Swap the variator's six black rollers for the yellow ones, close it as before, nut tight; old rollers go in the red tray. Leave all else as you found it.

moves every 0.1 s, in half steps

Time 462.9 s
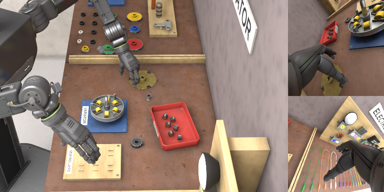C545 R464726429500600500592500461081t513490603i518589604m503590605r489590602l476588586e370702432 L492798577500600500433500574078t512508604i518413605m504421606r491467556l482467549e443737660

Lt500504499m502485500
hold
L501498503t500498501i500503501m500503500l501501501
L511494513t500492501i500509501m500510500
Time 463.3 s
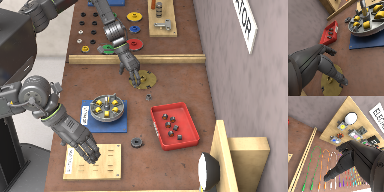C545 R464726429500600500592500461081t513490603i518589604m503590605r489590602l476588586e370702432 L492798577500600500433500574081t512509604i520413605m505414606r491467556l482467550e443737660

L524490527t500488501i500512501m500511500
L547486548t500489501i500510500m500511500
L563484564i500509499m500512499
L566490567t500496499i500510500m500512500
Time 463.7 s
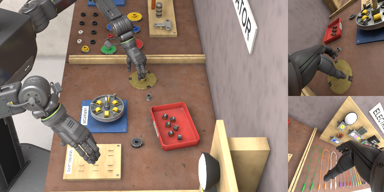C545 R464726429500600500592500461081t513490603i518589604m503590605r489590602l476588586e370702432 L500796585500600500433500574055t512496606i520428605m505429605r491467556l482468550e441738661

L555498557t500497498i500505500m500505500
L535508537t500493499i500505500m500504500
L516512520t500498500i500501500m500501500
L505510507t500497500i500505499m500504499r500500499l500500499
